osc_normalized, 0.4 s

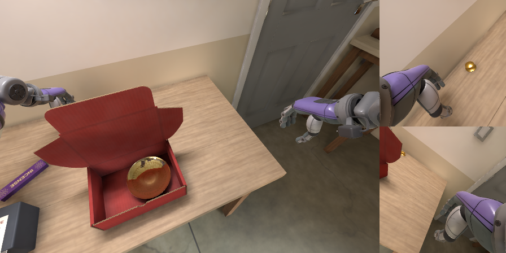R 435 -285 167, 0 0 -100, 94 34 0, 41, tips 15 19 124, 21 75 126, 4 75 126, -13 75 122. L 582 445 85, 0 0 -100, -100 -8 0, 52, tips 15 -13 124, 21 -80 125, 4 -80 125, -12 -81 122. Base. Head 0 52. Camera 153 0 548, 62 0 -79, 0 -100 0

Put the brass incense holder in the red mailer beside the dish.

[0.000, 0.000, 0.000, 0.000, 0.000, 0.000, 0.14, 0.000, 0.000, 0.000, 0.000, 0.000, 0.000, 0.000, 0.000, 0.000, 0.000, 0.000, 0.000, 0.000, 0.000, 0.000, 0.000, 0.000, 0.000, -0.09, 0.000, 0.000, 0.000, 0.000, 0.000, 0.000, 0.000, 0.000, 0.000, 0.000, 0.000, 0.000, 0.122, 0.005, -0.255, 0.000, 0.000]
